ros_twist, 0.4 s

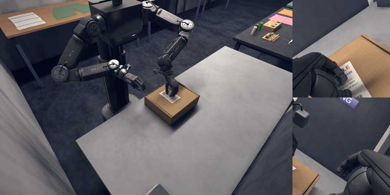R 447 -160 172, 62 19 -76, 78 0 63, 39, tips 13 13 105, 20 65 105, 5 66 105, -9 33 56, -18 33 50. L 534 -7 95, 4 -20 -98, -100 0 -4, 16, tips 12 -25 104, 18 -54 106, 3 -54 105, -11 -54 102, -23 -56 92. Base. Camera 965 -602 796, -51 48 -71, 67 74 1

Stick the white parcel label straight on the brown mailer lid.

right_twist: {linear: {x: 0.001, y: -0.005, z: 0.002}, angular: {x: 0.00, y: 0.00, z: 0.00}}
right_gripper: {position: 0.070}
right_thumb: {thumb_x: 0.000, thumb_y: -0.035, thumb_z: 0.000}
right_index: {index_x: 0.000, index_y: 0.035, index_z: 0.000}
right_middle: {middle_x: 0.000, middle_y: 0.036, middle_z: 0.000}
right_ring: {ring_x: 0.000, ring_y: 0.000, ring_z: 0.000}
right_little: {little_x: 0.000, little_y: 0.000, little_z: 0.000}
left_twist: {linear: {x: 0.000, y: 0.000, z: -0.001}, angular: {x: 0.00, y: 0.00, z: 0.00}}
left_gripper: {position: 0.051}
left_thumb: {thumb_x: 0.000, thumb_y: 0.035, thumb_z: 0.000}
left_index: {index_x: 0.000, index_y: -0.036, index_z: 0.000}
left_middle: {middle_x: 0.003, middle_y: -0.045, middle_z: 0.000}
left_ring: {ring_x: 0.000, ring_y: -0.036, ring_z: 0.000}
left_little: {little_x: 0.000, little_y: -0.033, little_z: 0.000}
cmd_vel: {linear: {x: 0.000, y: 0.000}, angular: {z: 0.000}}
